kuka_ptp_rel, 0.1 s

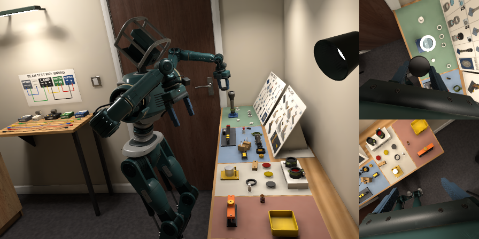R joints 101 74 -64 128 -80 109 -118, 355 -308 363, 28 -4 -96, -14 -99 0, 110. L joints 35 116 -48 100 -80 73 -117, 290 617 238, 5 17 -98, 94 -35 -1, 52. Torso joints 441. Base. Camera 759 -1244 723, -39 86 -34, 92 36 -14

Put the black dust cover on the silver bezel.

L: PTP_REL {A1 -1.07, A2 -1.57, A3 1.82, A4 -3.21, A5 -0.41, A6 1.39, A7 -0.33}
L: GRIP(46.0)
